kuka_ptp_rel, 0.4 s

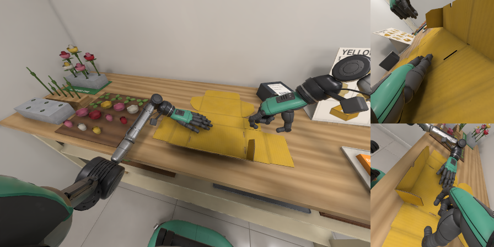R joints 64 50 -45 102 94 -88 -39, 475 -168 946, -5 -10 -99, 12 99 -11, 33, tips 15 14 110, 16 80 112, 6 44 74, -10 40 66, -22 39 60. L joints 39 18 -14 75 76 -88 -75, 536 110 797, 3 -30 -95, -4 95 -30, 30, tips 56 -104 74, 27 -144 96, 4 -154 101, -18 -146 96, -40 -123 85. Torso joints 224. Base. Camera 145 21 1275, 66 19 -72, 24 -97 -4

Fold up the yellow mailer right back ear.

R: PTP_REL {A1 -1.23, A2 -3.88, A3 1.20, A4 -12.79, A5 -1.13, A6 5.57, A7 -10.05}
R: GRIP(31.8)
R: SET_thumb({thumb_x 0.0, thumb_y -5.0, thumb_z -0.6})
R: SET_index({index_x -0.5, index_y 3.6, index_z -4.5})
R: SET_middle({middle_x 0.0, middle_y -1.0, middle_z 1.0})
R: SET_ring({ring_x 0.0, ring_y 0.5, ring_z 1.4})
R: SET_little({little_x 0.4, little_y 0.0, little_z 0.9})
L: GRIP(15.0)
L: SET_index({index_x -1.0, index_y 1.2, index_z 0.2})
L: SET_middle({middle_x 0.0, middle_y 1.3, middle_z 0.4})
